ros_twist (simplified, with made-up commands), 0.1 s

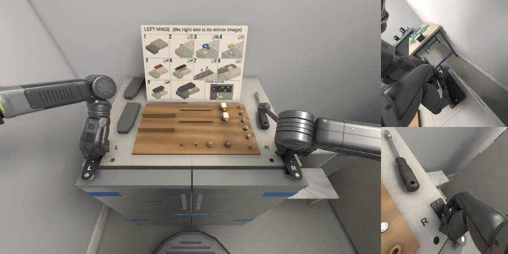R 412 -320 7, 1 -1 -100, 44 -90 2, 2, tips 16 34 106, 18 58 108, 7 44 68, -10 41 60, -21 40 54. L 411 309 6, -3 5 -100, 98 -17 -4, 2, tips 18 -34 106, 18 -58 109, 6 -43 69, -10 -41 61, -21 -40 55. Base. Head 0 43. Camera 132 0 464, 65 0 -76, 0 -100 0

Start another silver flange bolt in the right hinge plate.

right_twist: {linear: {x: 0.003, y: -0.004, z: 0.007}, angular: {x: -0.03, y: -0.04, z: 2.06}}
right_gripper: {position: 0.006}
right_thumb: {thumb_x: 0.000, thumb_y: 0.000, thumb_z: 0.000}
right_index: {index_x: 0.001, index_y: 0.014, index_z: 0.000}
right_middle: {middle_x: 0.000, middle_y: 0.000, middle_z: 0.000}
right_ring: {ring_x: 0.000, ring_y: 0.000, ring_z: 0.000}
right_little: {little_x: 0.000, little_y: 0.000, little_z: 0.000}
left_twist: {linear: {x: 0.003, y: -0.005, z: -0.001}, angular: {x: -0.13, y: 0.05, z: 2.13}}
left_gripper: {position: 0.005}
left_thumb: {thumb_x: 0.011, thumb_y: 0.014, thumb_z: -0.002}
left_index: {index_x: 0.000, index_y: -0.020, index_z: -0.005}
left_middle: {middle_x: 0.000, middle_y: 0.000, middle_z: 0.000}
left_ring: {ring_x: 0.000, ring_y: 0.000, ring_z: 0.000}
left_little: {little_x: 0.000, little_y: 0.000, little_z: 0.000}
cmd_vel: {linear: {x: 0.000, y: 0.000}, angular: {z: 0.00}}
head: {pan: 0.00, tilt: 0.00}
